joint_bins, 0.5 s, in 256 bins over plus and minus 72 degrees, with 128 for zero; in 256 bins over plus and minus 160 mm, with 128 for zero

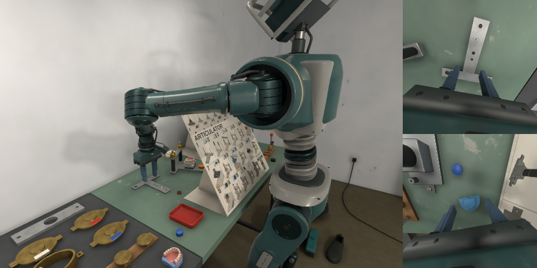R joints 82 73 -114 100 -98 61 -74, 389 -410 41, -1 -1 -100, 97 24 -1, 66. L joints 85 32 -115 78 -88 62 -136, 517 205 42, -1 0 -100, 3 100 0, 45. Torso joints 489. Base. Camera -141 768 510, 54 -78 -32, -82 -57 -1

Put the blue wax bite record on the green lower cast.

125 123 121 121 128 118 130 153 128 128 128 128 128 128 128 104 128 128 128 128
